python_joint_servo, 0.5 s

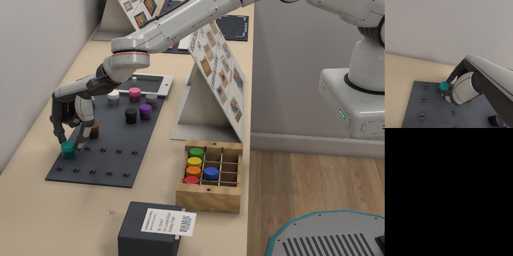R joints -15 59 56 -55 47 71, 900 145 51, 13 10 -99, 78 -62 4, 13, tips 21 43 177, 22 93 178, 9 62 105, -14 57 94, -30 56 84. Torso joints 523. Base. Camera 801 1549 859, -13 -86 -49, -99 13 2
arm.servo_j([-0.265, 1.033, 0.980, -0.951, 0.826, 1.241])
arm.gripper.move(0.013)
arm.move_thumb(0.021, 0.043, 0.177)
arm.move_index(0.022, 0.093, 0.178)
arm.move_middle(0.009, 0.062, 0.105)
arm.move_ring(-0.014, 0.057, 0.094)
arm.move_little(-0.030, 0.056, 0.084)
torso.move(0.523)
base.move(0.000, 0.000, 0.000)

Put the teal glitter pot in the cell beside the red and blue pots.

arm.servo_j([-0.266, 1.018, 0.983, -0.946, 0.837, 1.227])
arm.gripper.move(0.000)
arm.move_thumb(0.022, 0.049, 0.175)
arm.move_index(0.023, 0.087, 0.176)
arm.move_middle(0.009, 0.061, 0.100)
arm.move_ring(-0.014, 0.057, 0.090)
arm.move_little(-0.029, 0.056, 0.080)
